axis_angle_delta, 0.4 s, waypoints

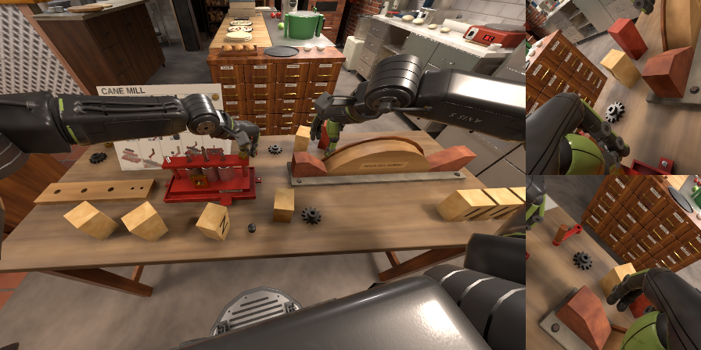R 435 -270 1005, 0 0 -100, 100 0 0, 56, tips 15 11 124, 24 83 126, 6 82 125, -10 40 66, -21 39 59. L 514 -83 941, 7 -9 -99, -57 81 -11, 0, tips 12 -45 121, 23 -45 124, 6 -53 126, -10 -42 61, -22 -41 55. Base. Camera 99 -22 1317, 64 -15 -76, -23 -97 0

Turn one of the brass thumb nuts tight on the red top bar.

right position: 0.2 0.2 0.0; rotation: -0.87 0.49 -0.02 0.1; gripper: 5.6; thumb: 0.0 0.0 0.0; index: 0.0 0.0 0.0; middle: 0.0 0.0 0.0; ring: 0.0 0.0 -0.1; little: -0.1 0.0 0.0
left position: -2.7 2.2 -0.2; rotation: -0.19 0.43 0.88 0.2; gripper: 0.0; thumb: 0.4 -0.8 -0.2; index: -0.1 0.0 -0.1; middle: 0.0 0.9 -0.5; ring: 0.0 -0.1 -0.4; little: 0.0 -0.1 -0.3
base: 0.0 0.0 0.1
